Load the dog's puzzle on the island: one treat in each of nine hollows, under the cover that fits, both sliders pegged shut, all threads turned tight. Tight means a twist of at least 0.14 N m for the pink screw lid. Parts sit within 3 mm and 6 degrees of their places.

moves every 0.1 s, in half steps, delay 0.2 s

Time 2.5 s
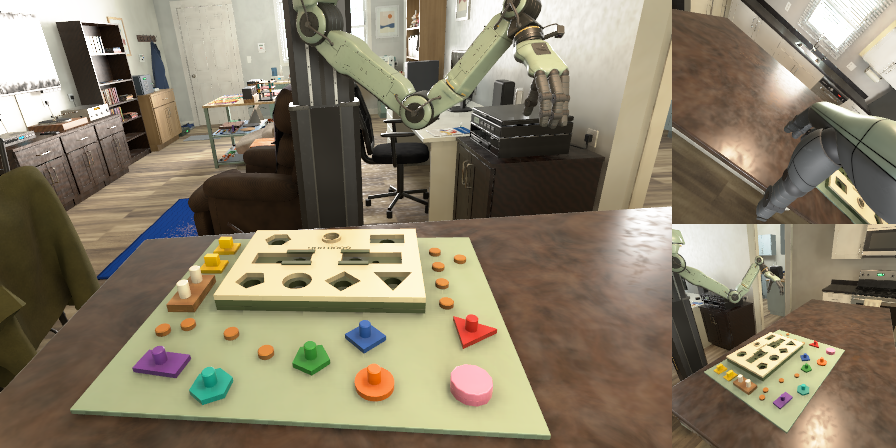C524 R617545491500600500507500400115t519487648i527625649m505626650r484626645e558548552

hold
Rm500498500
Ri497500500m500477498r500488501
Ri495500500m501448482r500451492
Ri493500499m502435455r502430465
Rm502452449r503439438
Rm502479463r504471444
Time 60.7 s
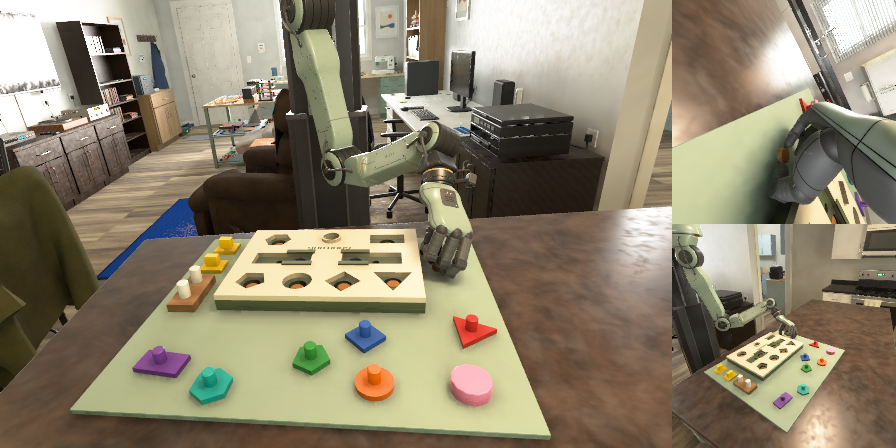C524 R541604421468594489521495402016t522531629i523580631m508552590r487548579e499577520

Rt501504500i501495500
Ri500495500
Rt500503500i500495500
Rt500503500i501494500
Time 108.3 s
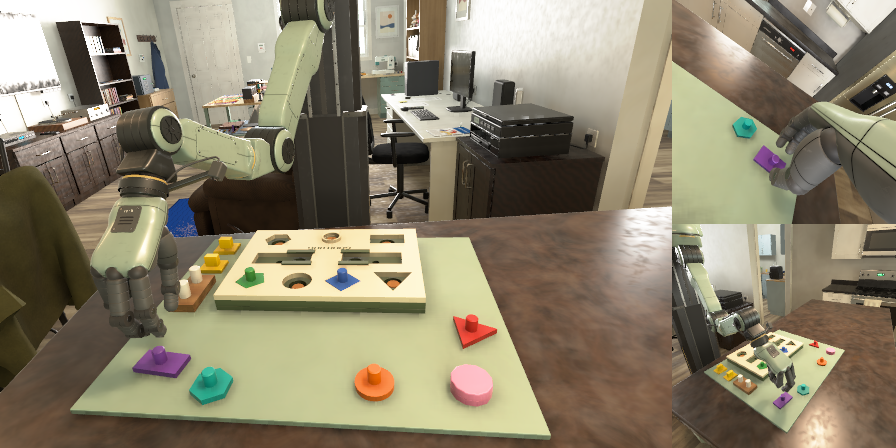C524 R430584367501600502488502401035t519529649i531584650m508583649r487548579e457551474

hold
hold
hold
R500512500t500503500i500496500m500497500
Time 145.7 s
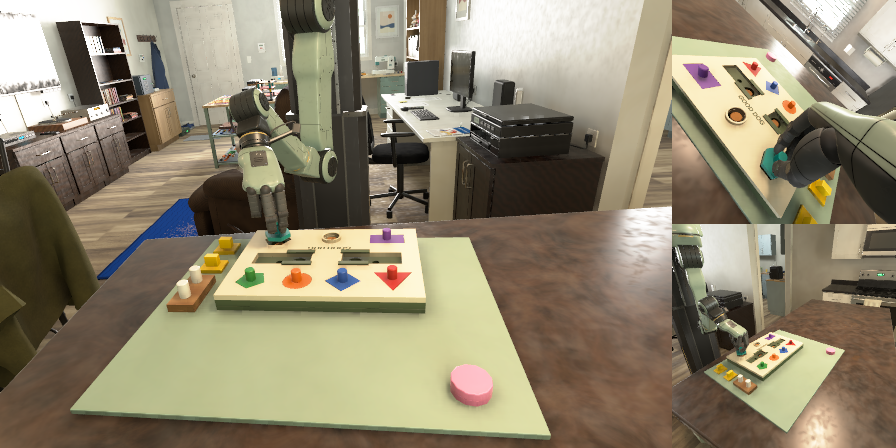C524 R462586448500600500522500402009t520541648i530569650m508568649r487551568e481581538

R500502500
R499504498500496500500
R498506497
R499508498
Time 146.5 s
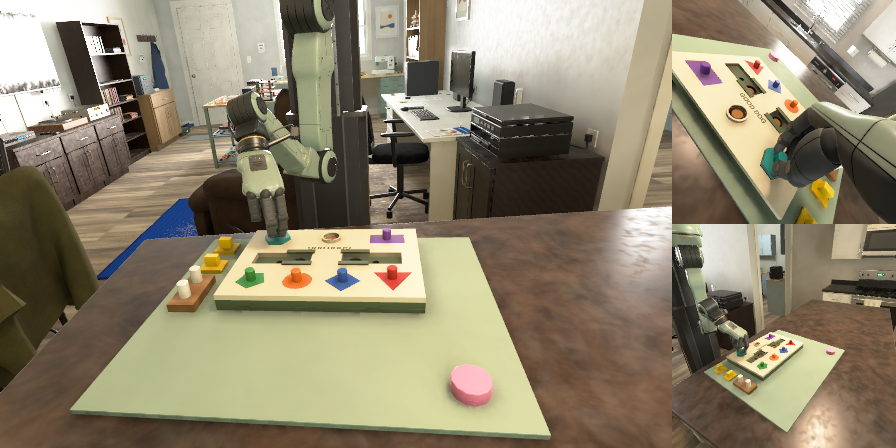C524 R461588448500600500524500403009t520541648i530569650m508568649r487551568e481581538

R500508500
hold
hold
hold
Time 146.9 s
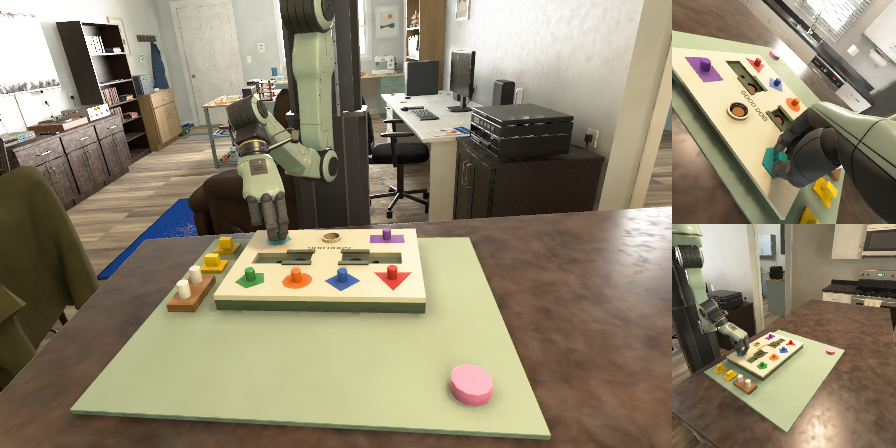C524 R461590448500600500524500403009t520541648i530569650m508568649r487551568e481581539

Rt500504499i500498499m500498499
Rt500501500i500499500m500500501
Rt500499500i500501500m500501500
R500500500500502500500
Rt500499500i500501500m500501500
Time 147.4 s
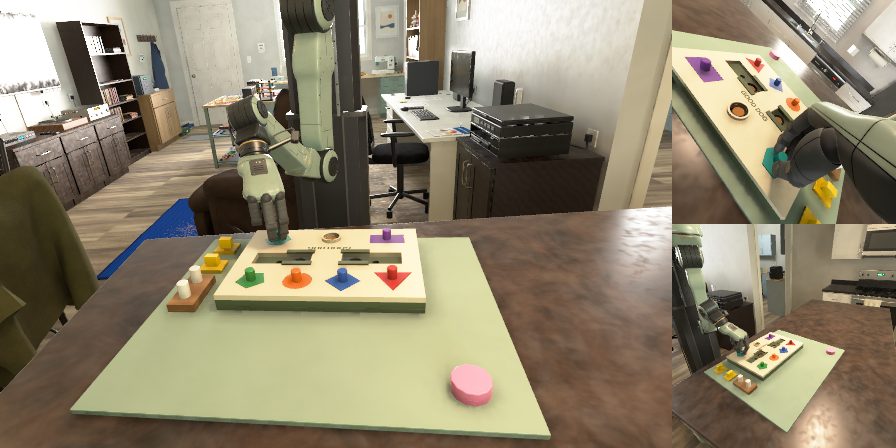C524 R461590448500600500524500403010t520540649i531570650m508568650r487551568e481581539

R500496500t500499500i500502500m500502500
R498478501t500495500i500506500m500506500r500500501
R492460502500502500500t500492500i500509500m500512500r500498505
R465456508500512500500t500491500i500510500m500512500r500499506
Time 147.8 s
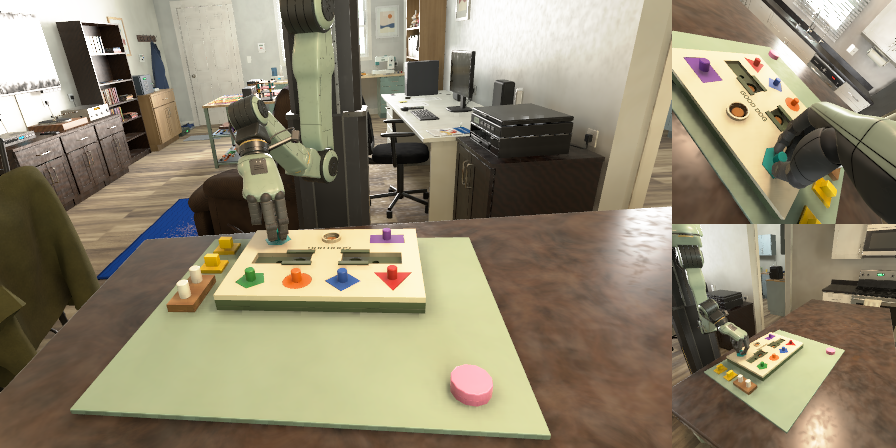C524 R461589448500600500523500403013t519538649i531572650m508570650r487551568e481581539

R434464514500522500500t500495500r500499506
R412480520500528500500i500503500r500499506
R406498521503528501500r500499506
R408516520503528501500r500499504
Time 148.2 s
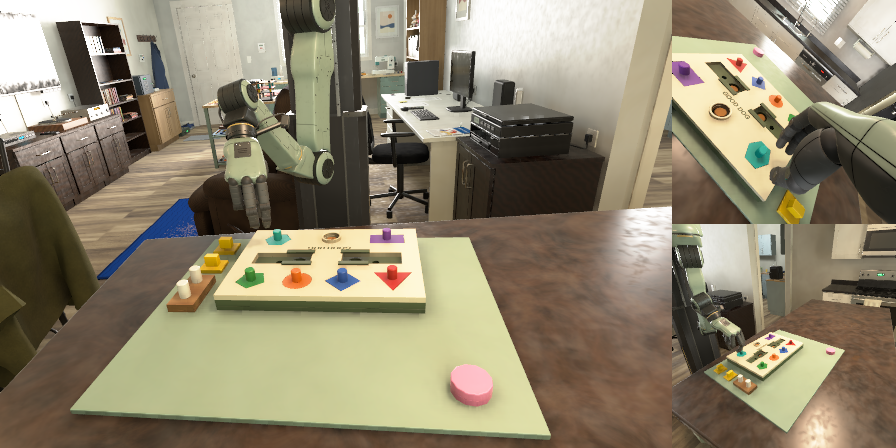C524 R448580451501600499509499400034t519530649i531583650m508583650r487550575e477581533

R418530517501526502500
R447540512501520502500r500500501
R476542507501514502500r500500501
R495528503
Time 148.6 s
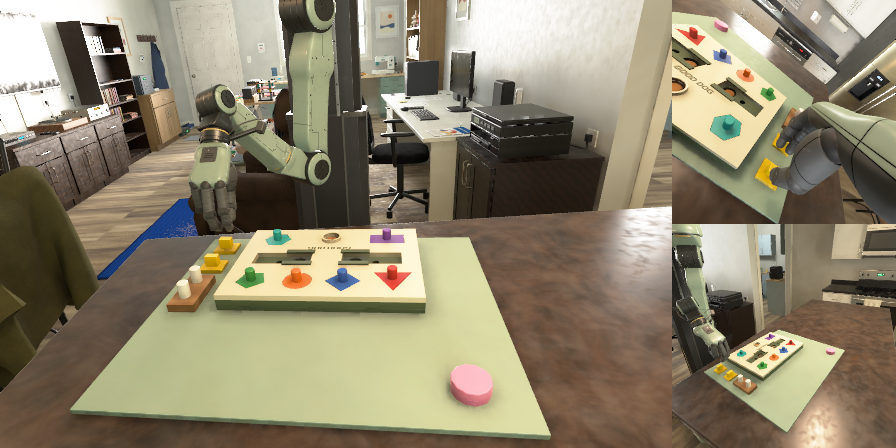C524 R432586454501600500490500400034t519530649i531583650m508583650r487549579e476581534

R500510500499502503500
hold
hold
R500510500500496500500t500502500i500499500m500498500
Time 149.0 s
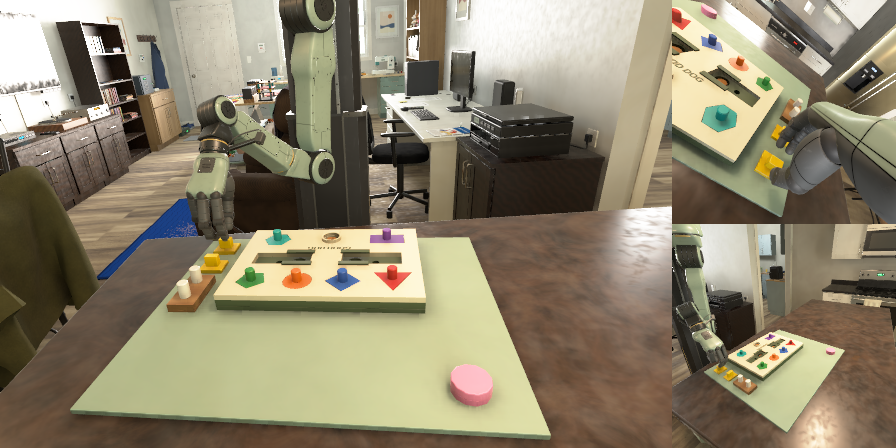C524 R431589455500600500487500401034t519530649i531583650m508583650r487549580e478581537

R498518501500494500500t500505500i500496500m500495500
R498522501t500505500
R501520502t500505500i500496500m500495500
R500514500t500504500i500495500m501495500
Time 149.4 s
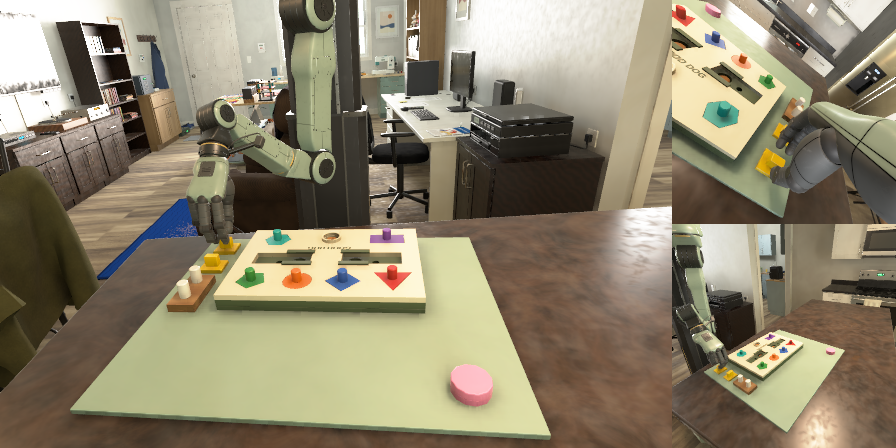C524 R430593455500600500490500401027t519534649i531580650m508579650r487549580e479581538

R500508500t500504500m501495500
R500504500t500504500i500495500m500495500
R500502500t500504500i500495500m500495500
Rt500504500i500495500m500495500
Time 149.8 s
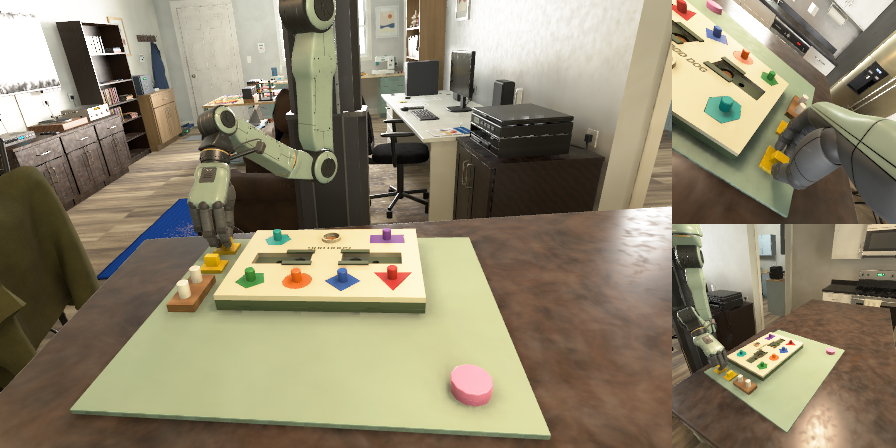C524 R430595455500600500490500401018t520538649i531575650m509574650r487549580e480581539

Rt500501500i500499500m500499500
Rt500506498i499498499m500498498r500500499
Rt501512496i499496498m499495497r500500496
Rt501516495i499493498m499493497
Rr500500496
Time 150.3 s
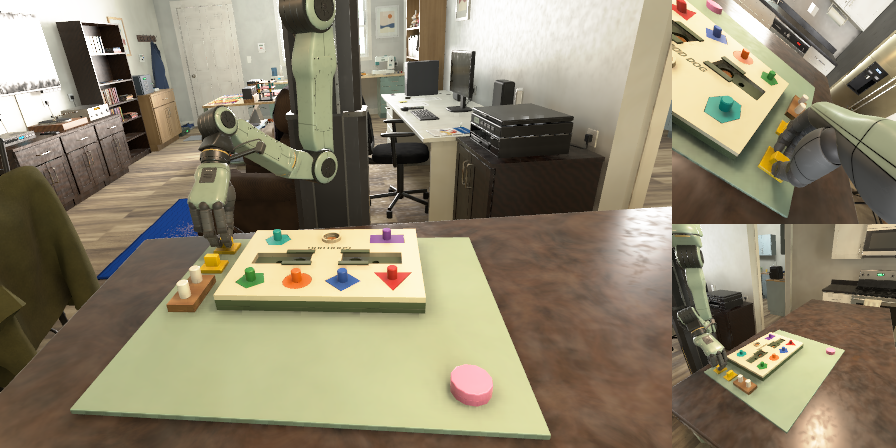C524 R430595455500600500490500401013t520539649i531572650m508571650r487549580e480581539

R502496499i499493498m500493497r500500497
R503476498r500500497
R509452495r500500497
R530438488r500501497
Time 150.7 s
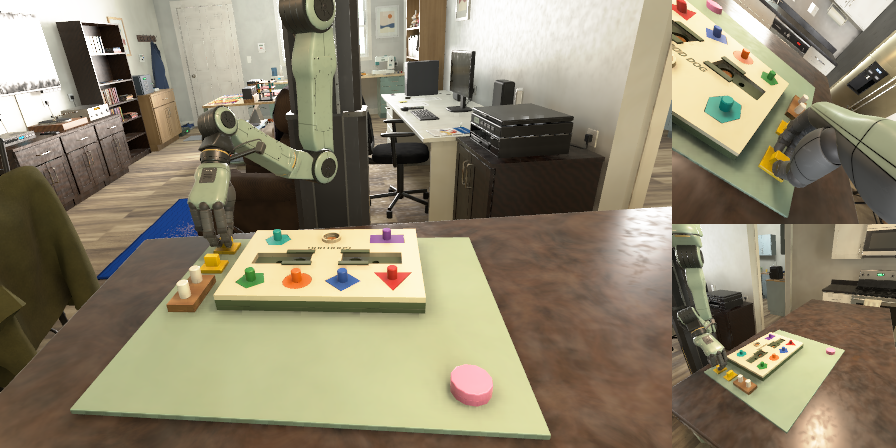C524 R431595455500600500490500401011t519541648i531572650m508571650r487549575e480581539

R554434478
R576448468500502500500r500501497
R592470464
R596488462500502500500m499493497r500501497
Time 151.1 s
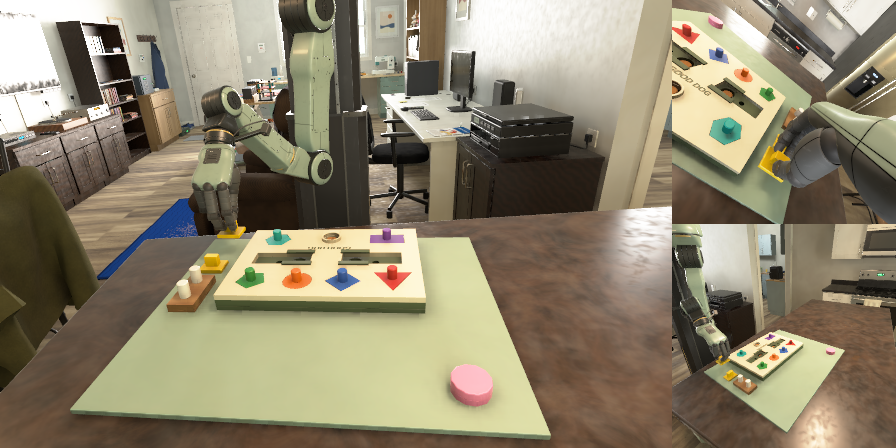C524 R437582452500600500490500401011t519541648i531572650m509571650r487550571e476581534

R596496462
R594500463
R594500463499502498500
R596500462
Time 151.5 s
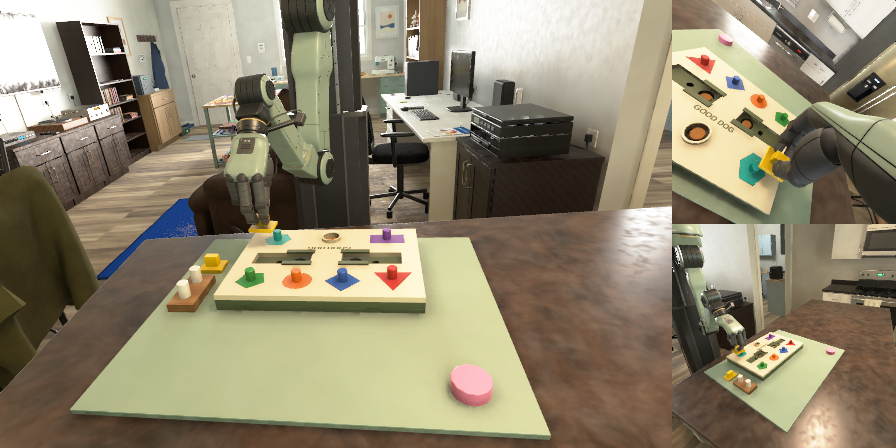C524 R461578443499600500488500401011t519541648i531572650m508571650r487551568e480581531

R597500461
R599500460499502498500
R599500460
R599500460
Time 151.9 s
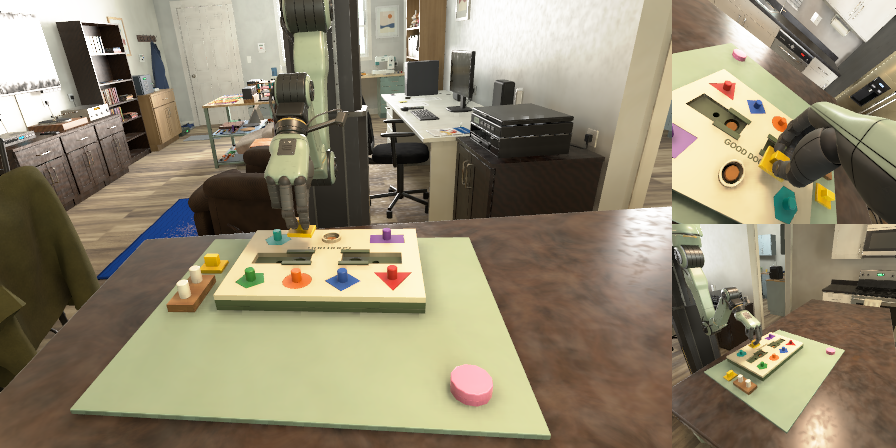C524 R479578435499600500487500401011t519541648i531572650m508571650r487551568e482580528

R599500460499500498500
R596504462499502498500
R592510464
R568524473
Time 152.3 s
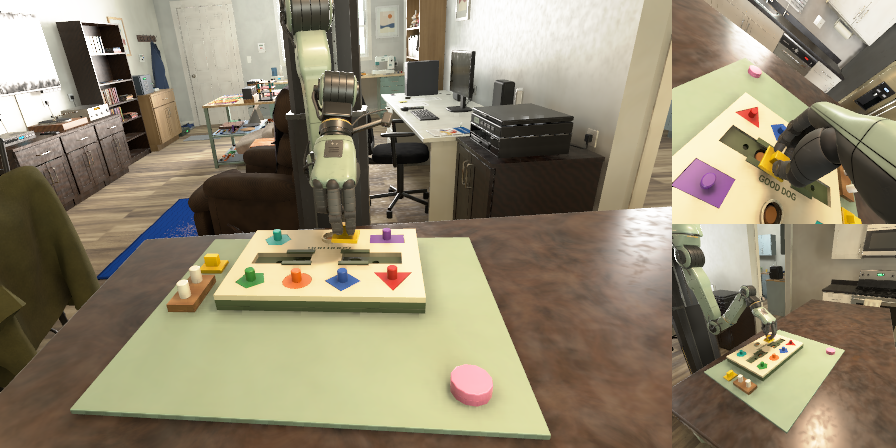C524 R501579426499600500485500401011t519541648i531572650m508571650r487551568e488578519

R538536486
R511530496
R500512500
hold
